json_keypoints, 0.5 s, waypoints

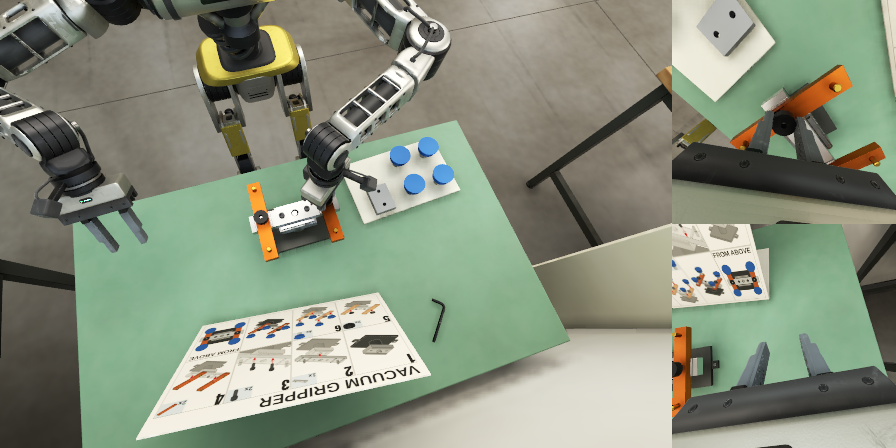R 491 -318 187, 58 2 -82, 4 -100 0, 43. L 491 78 123, 0 0 -100, 65 -76 1, 29. Base. Camera 758 -6 762, -30 13 -94, 30 95 4
{"right": {"points": [421.9, -320.4, 284.6, 489.8, -286.2, 186.5, 492.1, -349.6, 186.5]}, "left": {"points": [490.4, 78.8, 242.5, 506.6, 59.6, 122.7, 474.8, 96.8, 122.4]}, "base": [0.0, 0.0, 0.000]}

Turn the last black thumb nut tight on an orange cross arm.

{"right": {"points": [421.7, -320.2, 284.8, 489.7, -286.0, 186.7, 492.0, -349.4, 186.8]}, "left": {"points": [490.0, 79.0, 242.6, 485.5, 70.4, 122.6, 494.5, 88.3, 122.6]}, "base": [0.1, -0.1, 0.000]}
